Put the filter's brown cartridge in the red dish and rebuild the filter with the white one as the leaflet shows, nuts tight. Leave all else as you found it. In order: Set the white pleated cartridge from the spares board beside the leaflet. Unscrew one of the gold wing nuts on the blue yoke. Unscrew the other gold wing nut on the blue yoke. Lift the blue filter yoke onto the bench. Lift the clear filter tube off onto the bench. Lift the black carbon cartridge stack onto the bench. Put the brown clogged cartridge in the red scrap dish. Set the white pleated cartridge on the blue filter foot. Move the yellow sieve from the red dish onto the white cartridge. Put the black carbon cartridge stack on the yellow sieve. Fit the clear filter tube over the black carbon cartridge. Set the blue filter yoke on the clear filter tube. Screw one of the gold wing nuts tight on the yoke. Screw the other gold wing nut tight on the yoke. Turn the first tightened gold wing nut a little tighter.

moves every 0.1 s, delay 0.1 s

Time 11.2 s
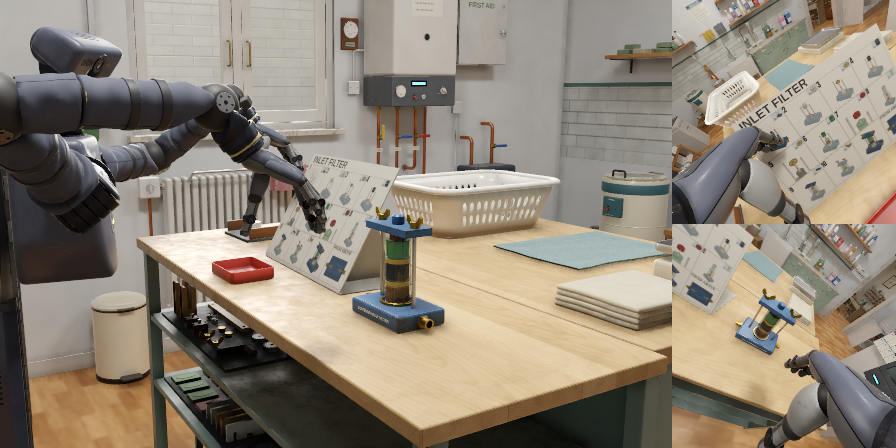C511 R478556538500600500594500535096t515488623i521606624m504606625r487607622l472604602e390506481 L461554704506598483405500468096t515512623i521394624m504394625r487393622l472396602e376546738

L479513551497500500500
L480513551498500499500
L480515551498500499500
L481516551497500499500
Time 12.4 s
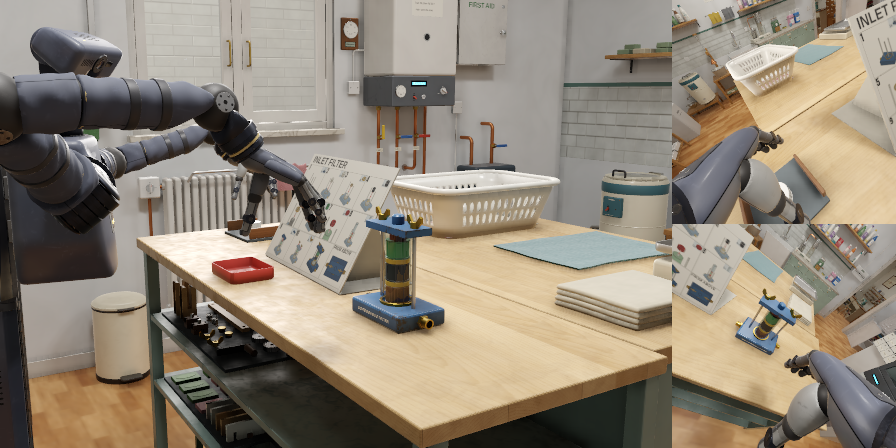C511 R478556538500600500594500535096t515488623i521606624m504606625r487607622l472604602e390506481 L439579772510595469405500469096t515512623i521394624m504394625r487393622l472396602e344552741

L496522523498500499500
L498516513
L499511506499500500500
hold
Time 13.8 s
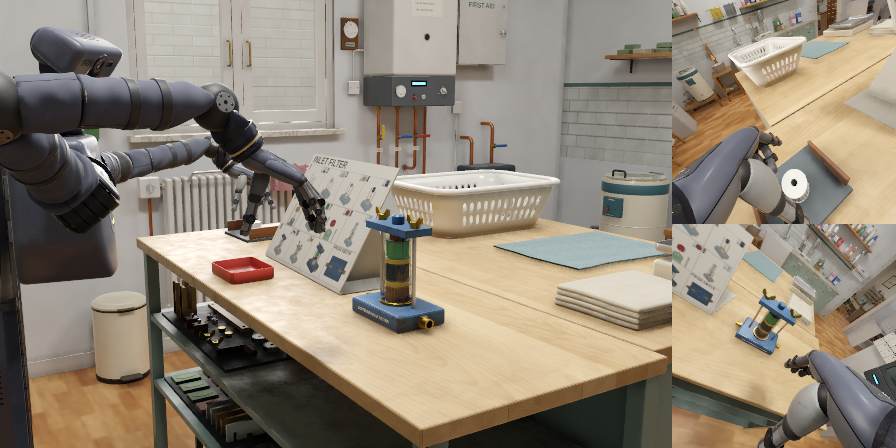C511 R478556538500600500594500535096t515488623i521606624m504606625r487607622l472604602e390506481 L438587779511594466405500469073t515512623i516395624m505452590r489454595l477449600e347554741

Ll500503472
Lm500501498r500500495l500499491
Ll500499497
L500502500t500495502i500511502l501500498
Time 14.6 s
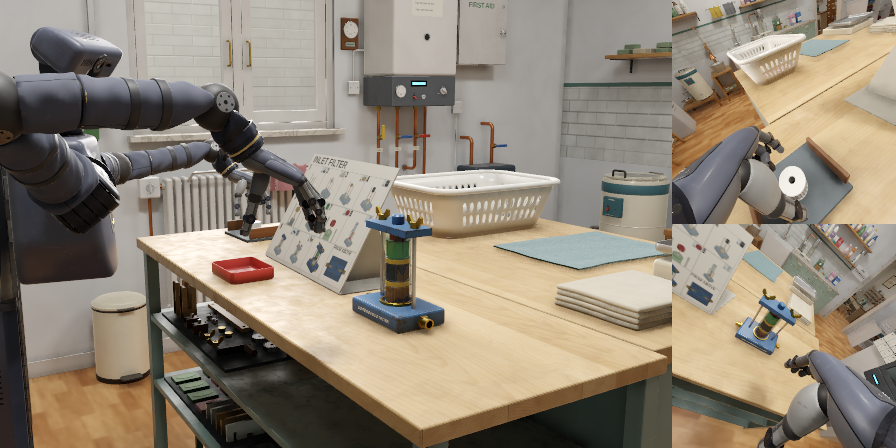C511 R478556538500600500594500535096t515488623i521606624m504606625r487607622l472604602e390506481 L438591778511594466405500469052t515501625i515412626m506457574r490460566l479461560e347554741

L499518500t500489500i500512500
L500515500501500500500t500488500i500511500
L500511500t500490500i500511500
L500507500t500490500i500505500
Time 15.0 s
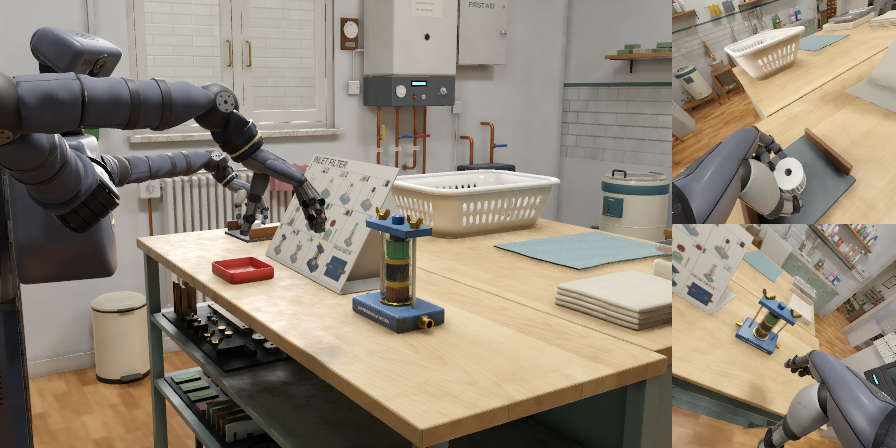C511 R478556538500600500594500535096t515488623i521606624m504606625r487607622l472604602e390506481 L438598778511594467405500469032t515488625i515425626m506457574r490460566l479461560e346556741

Lt500491500i500505500
Lt500501499
Lt500497499i501510498m500500499r500499499l500500499
Lt501491498i502516496m500500497r500500497l500500497
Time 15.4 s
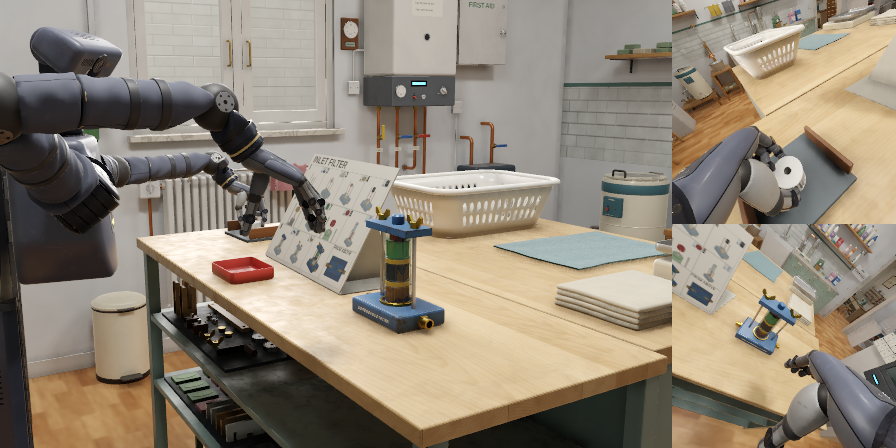C511 R478556538500600500594500535096t515488623i521606624m504606625r487607622l472604602e390506481 L438600778511594467405500469027t515485624i515428626m506457574r490460566l479461560e346557741

Lt501485498i502517496l501500497
Li501514497m500500497r500500497
L500498500t501483497i502516496m500500497r500500497l501499497
L500495500m500500497
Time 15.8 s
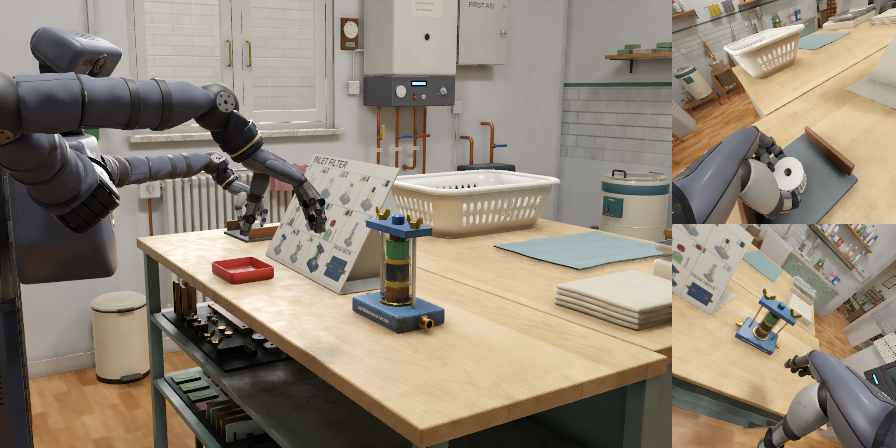C511 R478556538500600500594500535096t515488623i521606624m504606625r487607622l472604602e390506481 L438600778511594467405500469026t515484624i515430625m506457571r490460563l479461557e346557741

L500490500i502516496m500500497r500500497
L500484500t501484498m500500497r500499497l500500498
L500480497500501500500
L501477488500503500500m500500497r500499497l500499498
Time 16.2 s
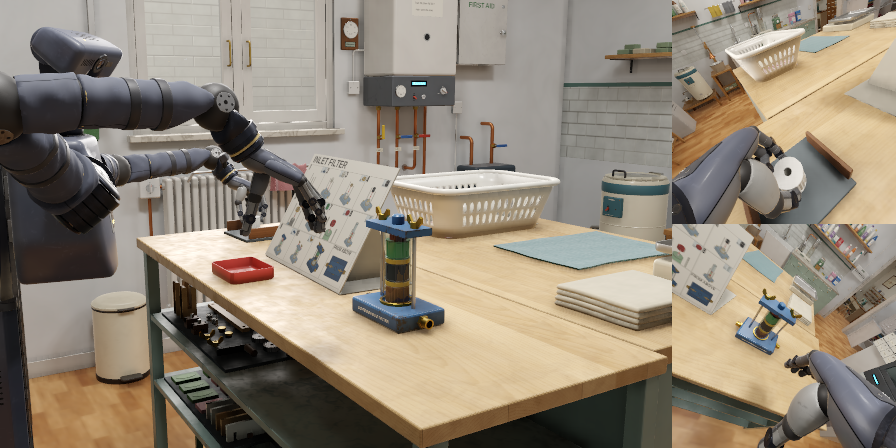C511 R478556538500600500594500535096t515488623i521606624m504606625r487607622l472604602e390506481 L438593778511594467405500470026t515484624i515430625m506457567r490459559l479460553e346555741

L503477476500506500500
L506478462500508500500
L508481452500509500500m500499498r500499499l500499499
L508485448499508500500
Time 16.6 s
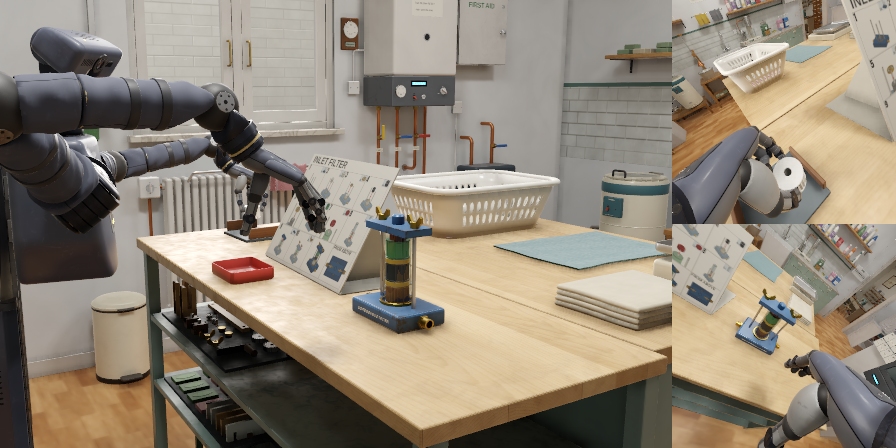C511 R478556538500600500594500535096t515488623i521606624m504606625r487607622l472604602e390506481 L439585766508594467402500479026t515484624i515430625m506457564r490459557l478459552e344553741

L510488447499508500500
L511491446499508500500m500499499r500499499l500500499
L512492446500508500500
L512494446500507500500e508499501
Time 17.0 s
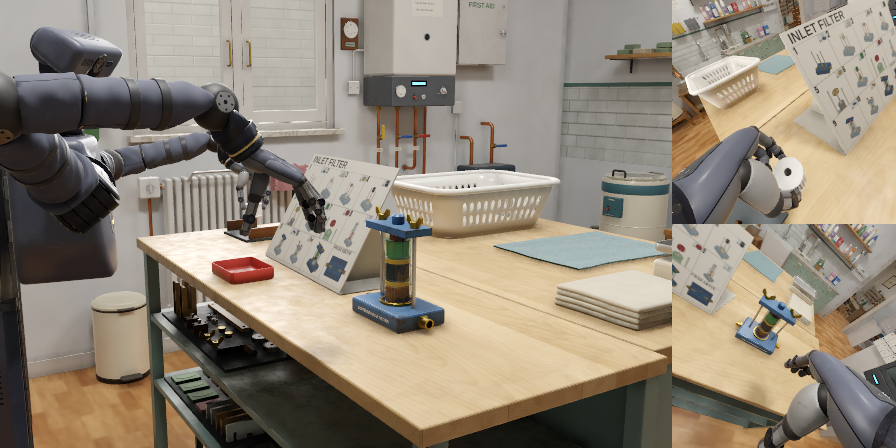C511 R478556538500600500594500535096t515488623i521606624m504606625r487607622l472604602e390506481 L444580739503594466400500492026t515484624i515430625m506455563r490458556l478458551e342553741

L513496446499507500500
L513497446499507500500
L514499446499507500500
L515500447500507500500
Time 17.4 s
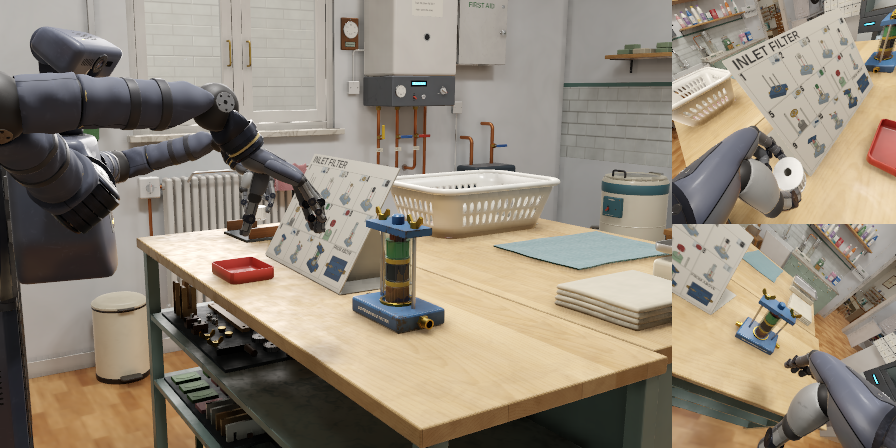C511 R478556538500600500594500535096t515488623i521606624m504606625r487607622l472604602e390506481 L449579719500594465400500501026t515484624i515430625m506455562r490457556l478458551e347553741

L515501447500507500500
L515502447499507500500e529505498
L516503447499507500500e533506496
L517504447500507500500
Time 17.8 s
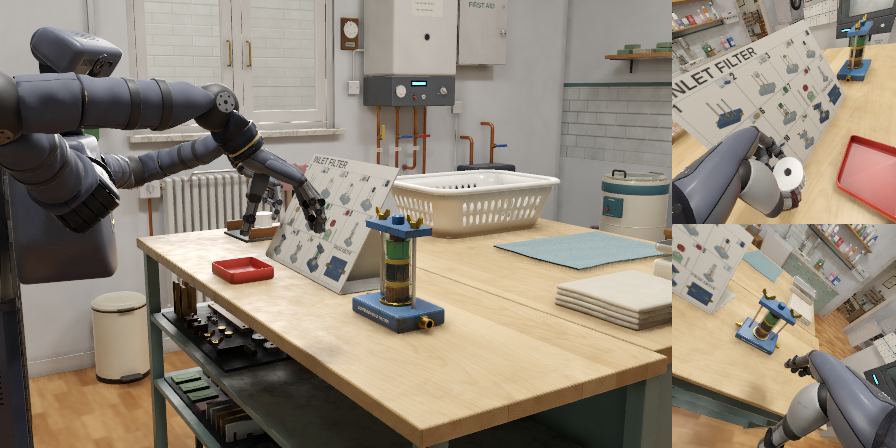C511 R478556538500600500594500535096t515488623i521606624m504606625r487607622l472604602e390506481 L456579693495594465401500513026t515484624i515430625m506455562r490457556l478458551e363557740

L517506447500507500500
L518507448500506499500
L518508448500506499500
L518509448500507500500
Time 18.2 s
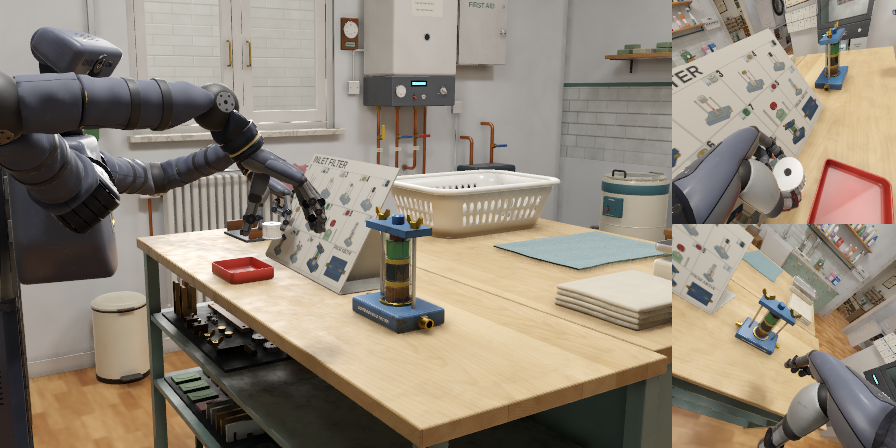C511 R478556538500600500594500535096t515488623i521606624m504606625r487607622l472604602e390506481 L464583670492594466403500523026t515484624i515430625m506455562r490457556l478458551e381562735

L519511449500507500500
L520513450500507500500e539507477
L519514451499507500500e536507475
L519515454499507499500e534509472
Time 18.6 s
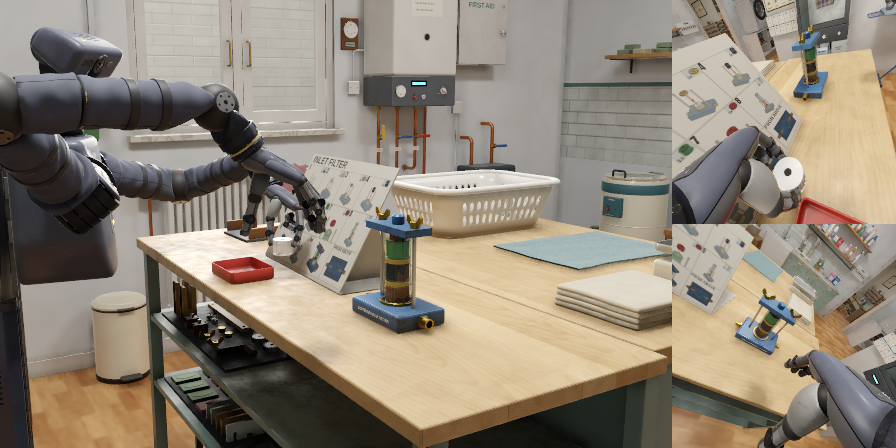C511 R478556538500600500594500535096t515488623i521606624m504606625r487607622l472604602e390506481 L472588648488594467406499533026t515484624i515430625m506455562r490457556l478458551e398566724

L518516459500507499500e530509472
L516517465500507499500e524508475
L512518472500506499500
L508519483500505500500
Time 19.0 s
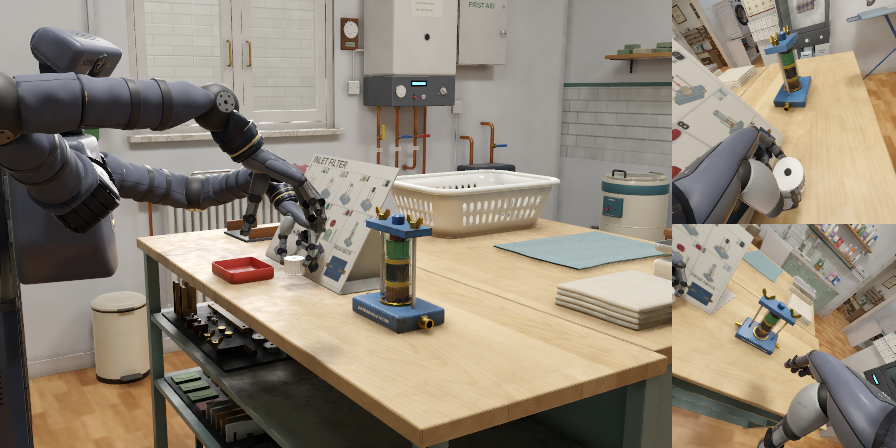C511 R478556538500600500594500535096t515488623i521606624m504606625r487607622l472604602e390506481 L479594633485594468409500542026t515484624i515430625m506455562r490457556l478458551e408568715

L504518491500503500500
L502514497
L500510500
hold
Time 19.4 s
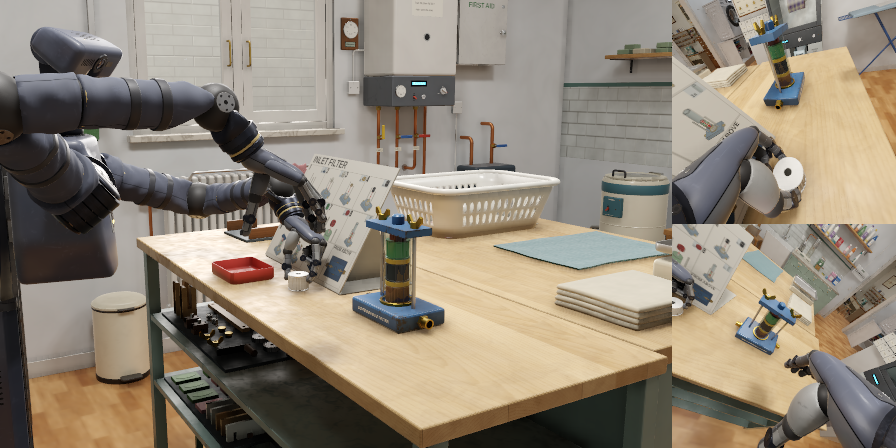C511 R478556538500600500594500535096t515488623i521606624m504606625r487607622l472604602e390506481 L480601629484594469411500546026t515484624i515430625m506455562r490457556l478458551e410572711

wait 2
L500502500t500489499i501511498
Lt500497500i500503500
Lt500501500i500499500
Lt500502500i500498500
Lt500503500i500497500
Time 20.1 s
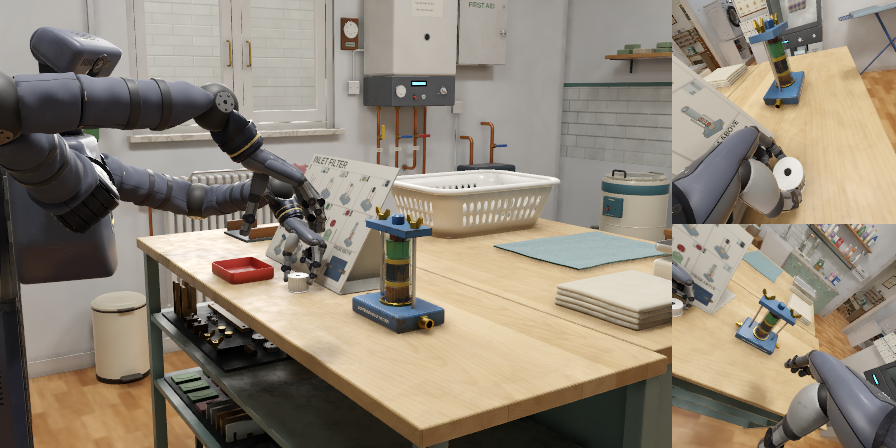C511 R478556538500600500594500535096t515488623i521606624m504606625r487607622l472604602e390506481 L480602629484594469411500546029t515486625i515428626m506455562r490457556l478458551e410573711

L500499500t500505500i500493500m500500501r500500501l500500501
L500487500t500512500i500484500m500501505r500500503l501501504
L499474500t500509500i500485500m500502507r500501503l500501503
L497463501500501500500t500505500m500502508r500502507l501502505
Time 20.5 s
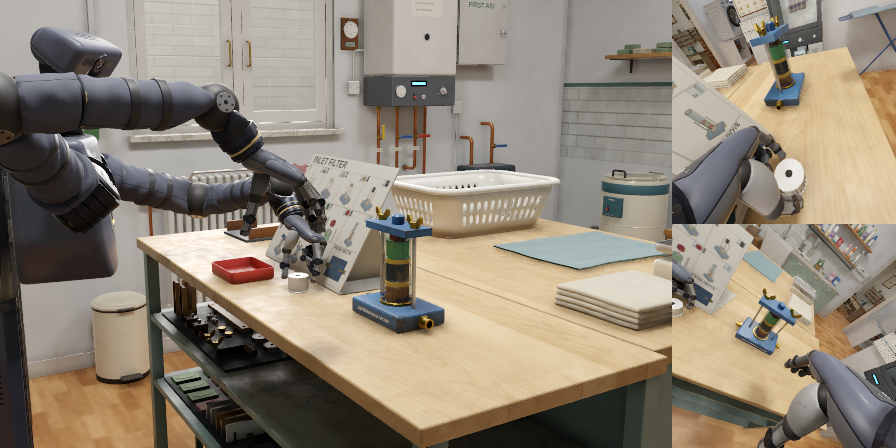C511 R478556538500600500594500535096t515488623i521606624m504606625r487607622l472604602e390506481 L480599629484594469411500545042t515494625i515417626m506456565r490458558l478459553e410572711

L495457501m500500506r500501504l500500503
L488453503m500500505r500500504l500499503
L481451505r500500502l500500502e498474511
L477450506m500500502r500500502e496472512
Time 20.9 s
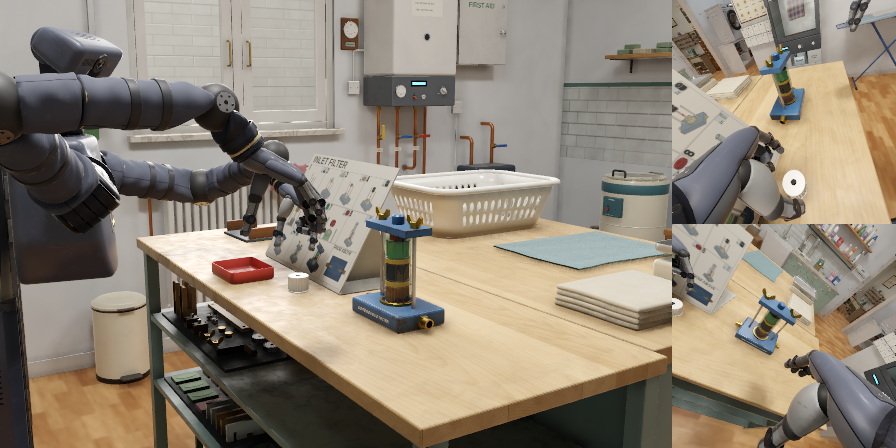C511 R478556538500600500594500535096t515488623i521606624m504606625r487607622l472604602e390506481 L476580630484594469411500546047t515496625i515411626m506457573r490459563l478459557e412564712

L477451505r500500502
L477451505r500500502l500500501
L477451505
L477451506500501500500r500501501l501500501
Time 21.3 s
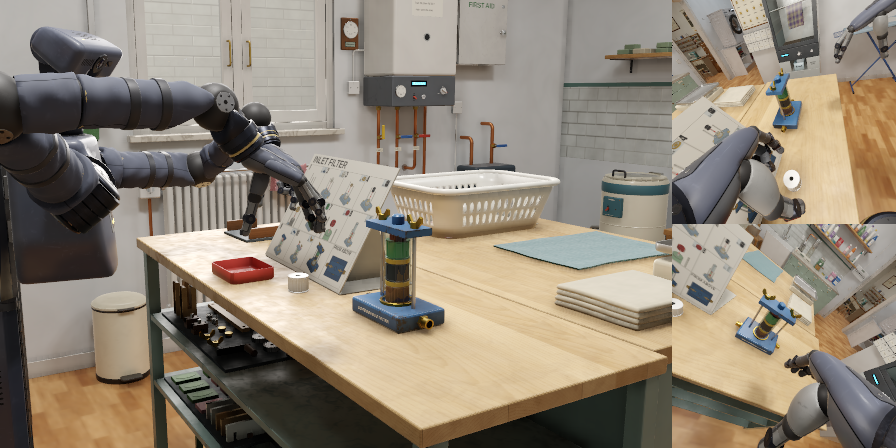C511 R478556538500600500594500535096t515488623i521606624m504606625r487607622l472604602e390506481 L465556633484594469411500546047t515496625i515411626m506457574r490459566l478460559e410549717

L478453505l501501501
L481459504
L484466504
L489476503
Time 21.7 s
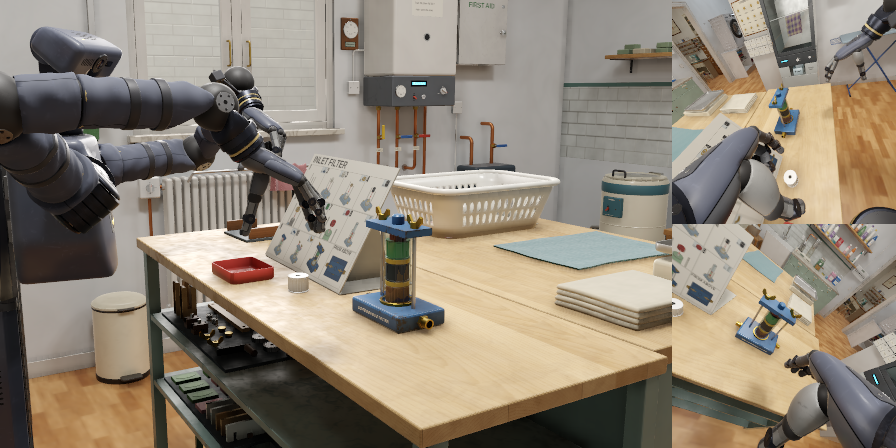C511 R478556538500600500594500535096t515488623i521606624m504606625r487607622l472604602e390506481 L457539635484594469412500547047t515496625i515411626m506457574r490460566l479461559e409541718

L493485502
L496492501
hold
hold
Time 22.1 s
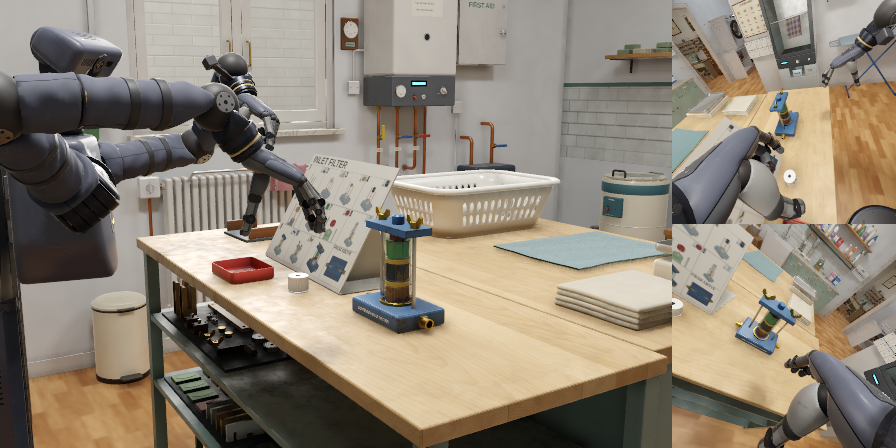C511 R478556538500600500594500535096t515488623i521606624m504606625r487607622l472604602e390506481 L454533636484594469412500547047t515496625i515411626m506457574r490460566l479461559e409537718

hold
R500499500 L500500500e498498502
R500496500 L500497500e498495502
R500492500e500493500 L500492500e499491500
R500488500e500488500 L500487500e500487500
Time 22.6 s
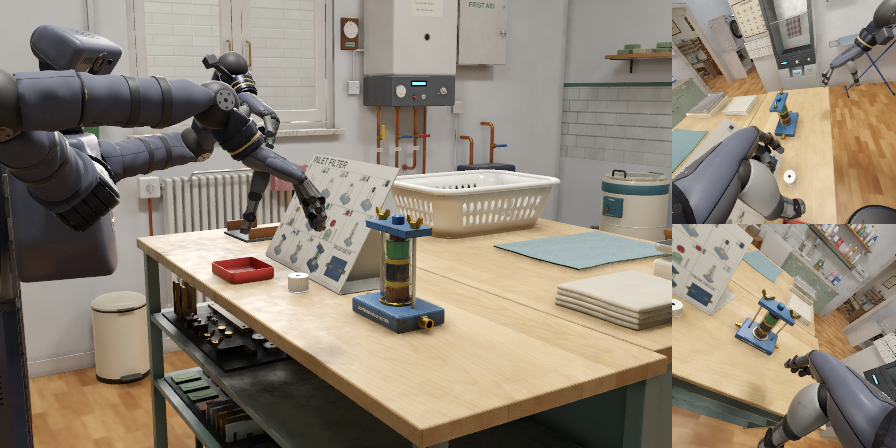C511 R478555538500600500594500535096t515488623i521606624m504606625r487607622l472604602e390505481 L455532636484594469412500547047t515496625i515411626m506457574r490460566l479461559e408536718

R500483500e500484500 L500483500e500483500
R500479500e500481500 L500480500e500480500
R499477500e500480500 L500477500e500478499
R499475500e500479500 L500474500e501477499
